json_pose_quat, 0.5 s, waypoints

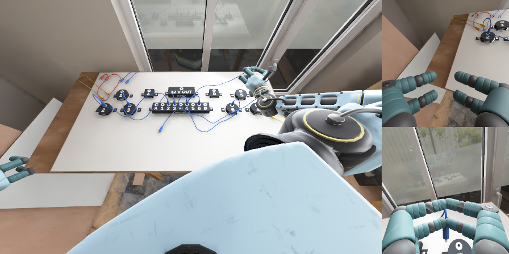R 410 -529 186, 88 -46 -7, -47 -86 -20, 0, tips 19 -5 106, 19 4 109, -19 6 109, -19 -5 109. L 460 394 183, 78 0 -62, -18 -95 -23, 26, tips 19 21 109, 19 -21 109, -19 -21 109, -19 21 109. Base. Head -30 61. Camera 107 -33 576, 41 -24 -88, -51 -86 0
{"right": {"position": [0.410, -0.529, 0.186], "rotation": [0.094, 0.688, -0.247, 0.676], "gripper": 0.000, "thumb": [0.019, -0.005, 0.106], "index": [0.019, 0.004, 0.109], "middle": [-0.019, 0.006, 0.109], "ring": [-0.019, -0.005, 0.109]}, "left": {"position": [0.460, 0.394, 0.183], "rotation": [0.066, -0.890, 0.135, -0.430], "gripper": 0.026, "thumb": [0.019, 0.021, 0.109], "index": [0.019, -0.021, 0.109], "middle": [-0.019, -0.021, 0.109], "ring": [-0.019, 0.021, 0.109]}, "base": [0.000, 0.000, 0.000], "head": [-0.530, 1.073]}

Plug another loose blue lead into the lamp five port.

{"right": {"position": [0.427, -0.547, 0.111], "rotation": [0.176, 0.701, -0.186, 0.666], "thumb": [0.019, 0.005, 0.098], "index": [0.019, -0.013, 0.091], "middle": [-0.019, -0.011, 0.091], "ring": [-0.019, 0.013, 0.090]}, "left": {"position": [0.461, 0.393, 0.183], "rotation": [0.066, -0.891, 0.135, -0.429], "gripper": 0.025}, "head": [-0.529, 1.073]}
